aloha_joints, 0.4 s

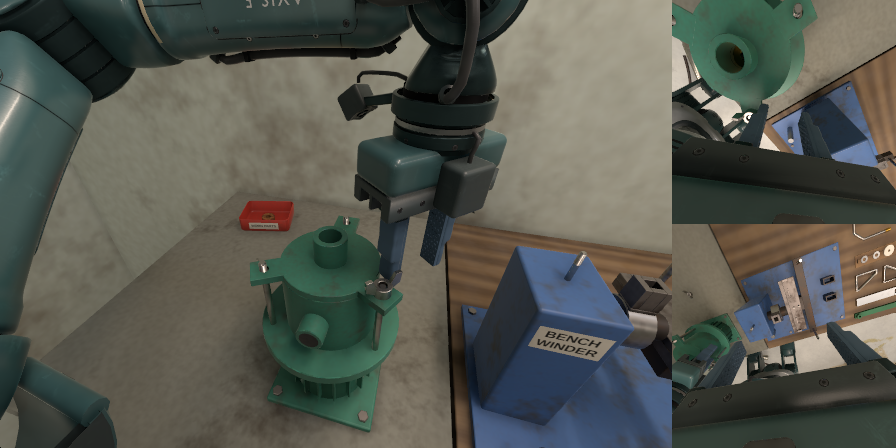R joints 152 29 -123 76 -41 107 -142, 423 -201 381, 0 0 -100, 0 -100 0, 110. L joints 124 24 -92 107 -56 93 -47, 341 42 228, 0 0 -100, 76 -65 0, 42. Torso joints 293. Base. Head 21 34. Camera 112 32 419, 77 30 -57, 36 -93 0
[2.172, 0.417, -1.600, 1.872, -0.986, 1.615, -0.817, 0.38, 2.648, 0.508, -2.144, 1.321, -0.720, 1.865, -2.476, 1.00, 0.293, 0.000, 0.000, 0.000, 0.369, 0.601]

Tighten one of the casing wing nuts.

[2.217, 0.405, -1.577, 1.970, -0.935, 1.569, -0.713, 0.38, 2.649, 0.506, -2.144, 1.318, -0.718, 1.867, -2.476, 1.00, 0.292, 0.000, 0.000, 0.000, 0.369, 0.601]
